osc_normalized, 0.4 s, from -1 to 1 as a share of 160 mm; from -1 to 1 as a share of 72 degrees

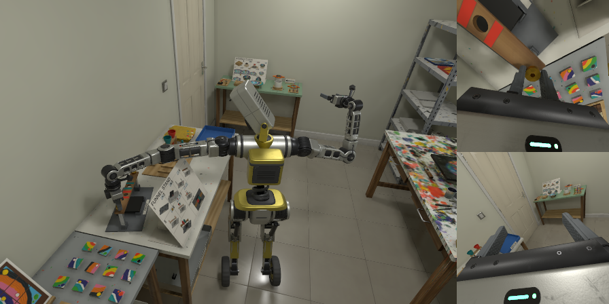R 360 -441 1326, 94 33 -9, 31 -94 -13, 110. L -201 736 948, 0 0 -100, -85 -52 0, 28. Base. Camera -1187 247 1929, 83 -4 -55, -3 -100 3

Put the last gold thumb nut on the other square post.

[0.000, 0.000, 0.000, 0.000, 0.000, 0.000, -1.00, -0.001, -0.001, -0.056, 0.000, 0.000, 0.000, 0.67, 0.000, 0.000, 0.000]
